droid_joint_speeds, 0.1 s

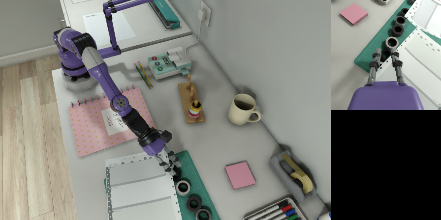R joints -15 58 69 -11 0 164, 552 201 57, 71 39 -59, 55 -83 11, 23. Camera 815 63 768, -55 22 -81, 38 93 0

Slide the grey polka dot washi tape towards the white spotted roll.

[0.04, 0.00, 0.02, -0.09, -0.04, 0.00, 0.72]
